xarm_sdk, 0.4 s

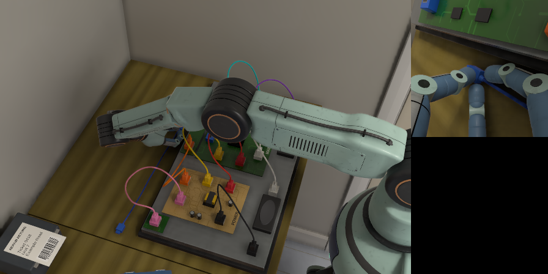R 566 -203 835, -36 -71 -61, 17 59 -79, 12, tips 0 -14 147, 14 7 146, -12 3 145. Base. Camera 192 663 1907, 20 -61 -76, -95 -32 0
arm.set_servo_cartesian([565.7, -202.8, 835.3, -127.7, -5.6, 157.2])
arm.set_gripper_position(73)
arm.move_thumb(0.0, -13.6, 146.6)
arm.move_index(14.5, 6.7, 146.0)
arm.move_middle(-12.3, 3.2, 145.4)
base.move(0.0, 0.0, 0.0)

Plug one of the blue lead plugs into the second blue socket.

arm.set_servo_cartesian([565.1, -203.2, 829.6, -127.8, -5.8, 157.2])
arm.set_gripper_position(6)
arm.move_thumb(0.0, -8.3, 146.3)
arm.move_index(9.6, 5.5, 146.9)
arm.move_middle(-7.7, 4.6, 146.5)
base.move(-0.1, 0.1, 0.0)
